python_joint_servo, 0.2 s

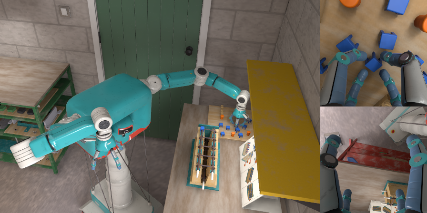R joints 114 83 -69 119 -52 103 157, 322 -266 369, 0 1 -100, 0 100 1, 126, tips 0 -73 123, 72 0 123, 0 72 123, -72 0 123. L joints 52 82 -65 58 -81 74 -83, 444 655 40, 0 1 -100, 33 -94 -1, 34, tips 0 24 123, 24 0 123, 0 -24 123, -23 0 123. Torso joints 392. Base. Camera 1027 -716 1287, -53 58 -62, 73 69 1
right.servo_j([1.981, 1.441, -1.204, 2.076, -0.900, 1.800, 2.740])
right.gripper.move(0.126)
right.move_thumb(0.000, -0.073, 0.123)
right.move_index(0.072, 0.000, 0.123)
right.move_middle(0.000, 0.072, 0.123)
right.move_ring(-0.072, 0.000, 0.123)
left.servo_j([0.911, 1.423, -1.132, 1.019, -1.407, 1.300, -1.454])
left.gripper.move(0.034)
left.move_thumb(0.000, 0.024, 0.123)
left.move_index(0.024, 0.000, 0.123)
left.move_middle(0.000, -0.024, 0.123)
left.move_ring(-0.023, 0.000, 0.123)
torso.move(0.392)
base.move(0.000, 0.000, 0.000)

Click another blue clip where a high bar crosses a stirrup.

left.gripper.move(0.023)
left.move_thumb(0.000, 0.018, 0.123)
left.move_index(0.019, 0.000, 0.123)
left.move_middle(0.000, -0.019, 0.123)
left.move_ring(-0.019, 0.000, 0.123)
base.move(0.000, 0.000, -0.001)
